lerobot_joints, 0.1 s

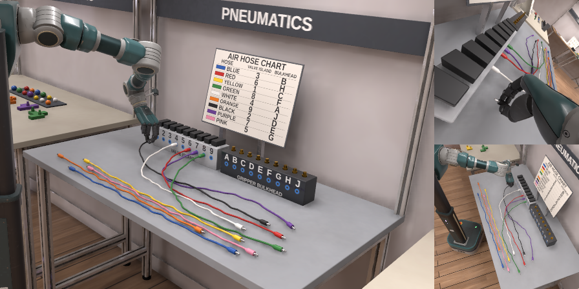R joints 37 70 -67 78 65 -91 160, 350 -523 61, 4 3 -100, -85 -53 -5, 8, tips 15 32 124, 23 55 125, 6 56 125, -10 43 56, -22 42 51. Torso joints 893. Base. Camera -1568 -288 714, 91 -25 -32, -24 -97 6
{"j1.pos": 36.7, "j2.pos": 69.6, "j3.pos": -67.1, "j4.pos": 78.3, "j5.pos": 65.1, "j6.pos": -91.2, "j7.pos": 159.8, "grip.pos": 9, "thumb_x.pos": 14.7, "thumb_y.pos": 32.1, "thumb_z.pos": 124.4, "index_x.pos": 23.3, "index_y.pos": 54.8, "index_z.pos": 125.0, "middle_x.pos": 6.0, "middle_y.pos": 56.1, "middle_z.pos": 125.1, "ring_x.pos": -10.2, "ring_y.pos": 43.4, "ring_z.pos": 55.7, "little_x.pos": -22.0, "little_y.pos": 42.0, "little_z.pos": 50.8, "t1.pos": 893.2, "forward.pos": 0.0, "left.pos": 0.0, "turn_left.pos": 0.0}

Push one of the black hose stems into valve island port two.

{"j1.pos": 38.2, "j2.pos": 67.0, "j3.pos": -66.7, "j4.pos": 70.9, "j5.pos": 63.9, "j6.pos": -90.7, "j7.pos": 155.5, "grip.pos": 0, "thumb_x.pos": 18.3, "thumb_y.pos": 50.1, "thumb_z.pos": 118.4, "index_x.pos": 22.2, "index_y.pos": 46.0, "index_z.pos": 121.7, "middle_x.pos": 5.6, "middle_y.pos": 48.8, "middle_z.pos": 121.5, "ring_x.pos": -10.3, "ring_y.pos": 43.7, "ring_z.pos": 55.5, "little_x.pos": -21.7, "little_y.pos": 41.9, "little_z.pos": 50.8, "t1.pos": 893.2, "forward.pos": -0.1, "left.pos": 0.0, "turn_left.pos": 0.0}
